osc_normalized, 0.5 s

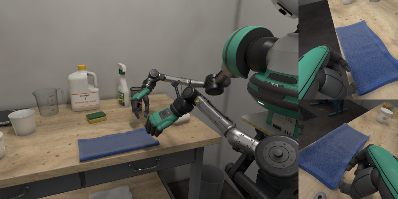R 383 -432 77, 0 37 -93, 96 26 11, 14, tips 15 26 124, 15 68 125, 7 43 74, -10 40 66, -22 39 59. L 382 -256 83, 3 -46 -89, -100 -5 0, 14, tips 15 -26 124, 15 -67 125, 7 -43 74, -10 -40 66, -21 -40 60. Camera 624 416 469, -30 -90 -33, -95 31 -1

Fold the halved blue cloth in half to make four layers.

[0.004, -0.013, 0.042, -0.034, 0.145, -0.280, 0.70, 0.000, 0.000, 0.000, 0.000, 0.000, 0.000, 0.000, 0.000, 0.000, 0.000, 0.000, 0.000, 0.000, 0.000, 0.000, 0.000, 0.000, 0.000, 0.000, 0.000, 0.000, 0.69, 0.000, 0.000, 0.000, 0.000, 0.000, 0.000, 0.000, 0.000, 0.000, 0.000, 0.000, 0.000, 0.000, 0.000, 0.000]
